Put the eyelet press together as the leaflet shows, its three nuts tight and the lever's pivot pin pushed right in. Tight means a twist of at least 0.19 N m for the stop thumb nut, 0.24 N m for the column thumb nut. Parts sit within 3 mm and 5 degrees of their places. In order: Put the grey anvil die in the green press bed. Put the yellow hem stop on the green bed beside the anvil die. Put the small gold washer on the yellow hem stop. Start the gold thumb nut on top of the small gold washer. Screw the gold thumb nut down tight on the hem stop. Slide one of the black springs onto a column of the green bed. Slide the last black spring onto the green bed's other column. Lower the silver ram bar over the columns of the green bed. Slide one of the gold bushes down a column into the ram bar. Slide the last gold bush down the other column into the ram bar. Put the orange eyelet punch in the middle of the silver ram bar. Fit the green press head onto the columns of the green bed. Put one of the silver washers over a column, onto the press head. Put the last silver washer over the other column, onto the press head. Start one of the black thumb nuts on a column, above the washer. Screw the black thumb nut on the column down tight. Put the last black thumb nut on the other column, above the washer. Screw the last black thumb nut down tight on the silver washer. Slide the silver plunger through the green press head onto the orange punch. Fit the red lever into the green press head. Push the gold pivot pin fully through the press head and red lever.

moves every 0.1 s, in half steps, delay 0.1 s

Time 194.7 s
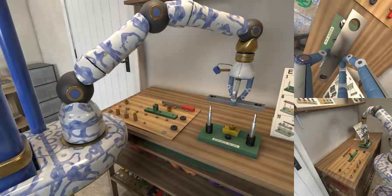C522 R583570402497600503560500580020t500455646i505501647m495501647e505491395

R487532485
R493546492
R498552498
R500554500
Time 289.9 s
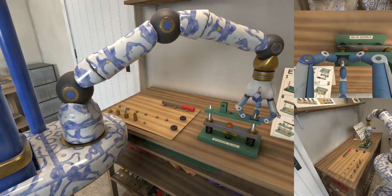C522 R593581384500600500461500592033t500475632i521512632m479512632e513500382

R498474500
R500464500
R500462500
R500468500
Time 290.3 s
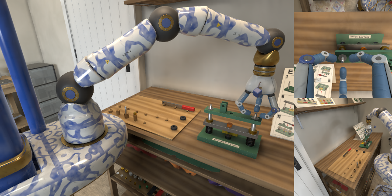C522 R592576384501600500461500592033t500475632i521512632m479512632e512498382

R500476500
R500488500
hold
hold
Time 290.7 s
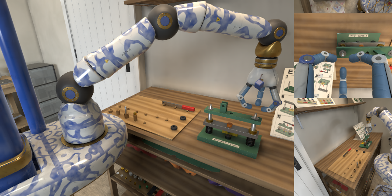C522 R592571384500600500461500592033t500475632i521512632m479512632e512497382

Rt500500501i501501501m499500501
Rt500491508i508505508m491505508
Rt500476514i525515515m475514515
Rt500455514i539523514m461523514
Rt500459506i536521506m464521506
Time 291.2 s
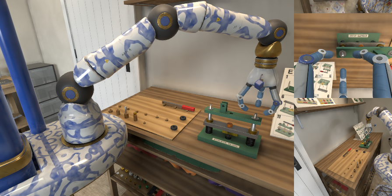C522 R592571384500600500461500592087t500449648i545526648m455526648e512497382

Rt500469499i526515499m474515499
hold
hold
R500498500m498501499
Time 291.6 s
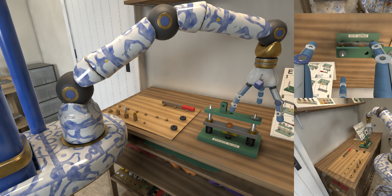C522 R592571384500600500461500592142t500419647i570541647m430541647e512497382

R496498501t500508500i497498500m503498500
R481500510t500513500i492495500m508495500
R462502523t500511500i491495500m510494500
R441504534t500508499i491495499m509495499
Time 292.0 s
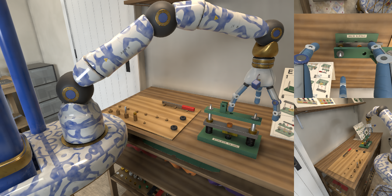C522 R590571385500600500461500592131t500429647i564537647m436537647e510495383

R425504543t500505499i492495499m509495499
R416504549t500504500i491495500m509495500
R409506554t500505500i490494500m510494500
R406506555t500507500i490494500m510494500
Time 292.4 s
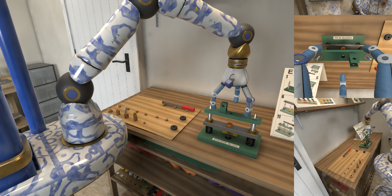C522 R570573396501600500461500592106t500437647i552530647m449530647e495478388

R409508554500502502500t500508500i490495500m510494500
R411518552t500508500i490494500m510494500
R413530551t500508500i490494500m510494500
R420546548t500508500i490494500m510494500
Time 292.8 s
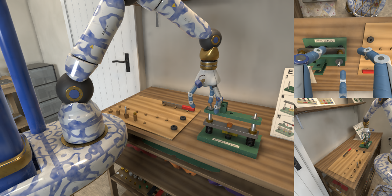C522 R550577408501600500462500592080t500447647i540523647m461522647e483470391

R425560543t500508500i489494500m511494500
R432570540t500510500i489494500m510494500
R437572537502502502500t500512500i495497500m505497500
R441568534t500512500i495497500m504498500
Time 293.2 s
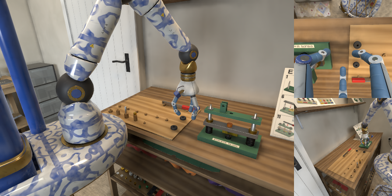C522 R537590416501600500462500592057t500457647i529517647m472516647e481470395

R451558528t500509500i498499500m502499500
R463544521t500508498i486492495m514492495
R475528513t500502500i499499500m501499500
R488512508t500505499i495497498m505497498
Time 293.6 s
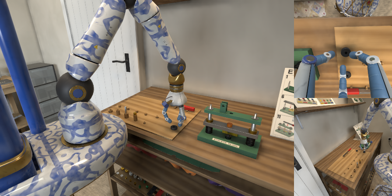C522 R527602421500600500462500593036t500469646i521512645m480512645e483473400

Rt500501501i506503502m494503502
R500500500
hold
R498504498
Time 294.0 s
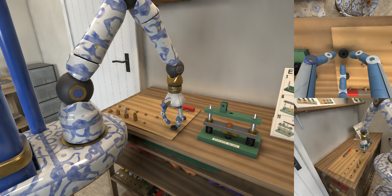C522 R526603422500600501462499593041t500471647i525514646m475514646e484473401

R497514497498500502500
R494524499
R496530499
R498526500
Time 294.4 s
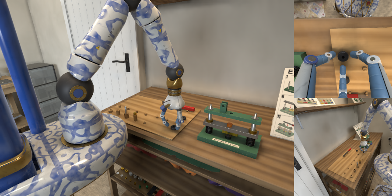C522 R525607422499600500462500593043t500470647i526514647m474514647e486476403

R500512500
hold
R500500500
hold
Rt500504500i496498500m503498500
Rt500505500i495498500m504498500
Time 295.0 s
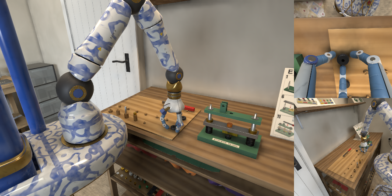C522 R525609422499600500462500593043t500470647i526514647m474514647e487477403

Rt500505500i495498500m505498500
Rt500505500i495497500m505498500
Rt500505500i496497500m504498500
Rt500505500i495497500m504497500
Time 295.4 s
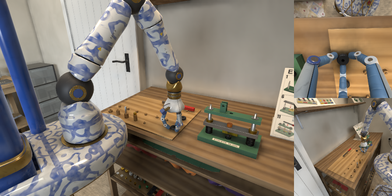C522 R525609422499600500462500593030t500477647i520512647m480512647e487477403

Rt500501500i499499500m502499500
Rt500505498i493496497m506496497
Rt500511495i486492493m513492493
Rt500516492i480488488m519489489
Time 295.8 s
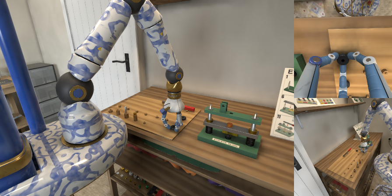C522 R525609422499600500462500593026t500479647i518510647m482511646e487477403

Rt500512494i485491491m515491492
Rt500510496i487493494m513493494
R500494498
R502476498e482486500
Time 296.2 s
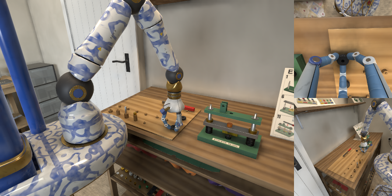C522 R525609422499600500462500593025t500480646i517510646m482510646e487477403

R507454495e471476492
R519432490
R533420481t500511495i485492492m515491492
R549416472t500513494i484491491m516490491
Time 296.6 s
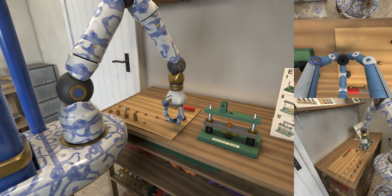C522 R529595419500600500463500593025t500480646i518510646m482511646e480471399

R558416468t500514493i482490490m518489490
R563416465
R563416463
R566420461m519489490
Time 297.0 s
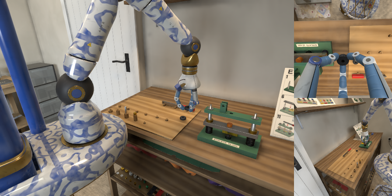C522 R542576412499600500463500593025t500480646i517510646m482510646e478468392

R572426460500498500500
R579436456
R586452451
R593470449
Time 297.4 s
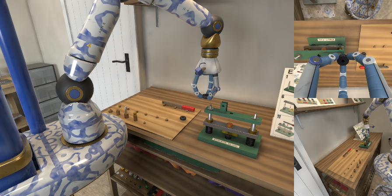C522 R557563403499600500462500592024t500480646i517510646m482511646e482469390

R595488447
R595508447
R593524447500498498500
R586532451
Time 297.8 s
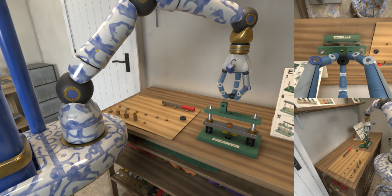C522 R577562392499600500462500592024t500480646i517510646m482511646e497480387

R574534459
R556528469
R535520479
R516512491i481491490
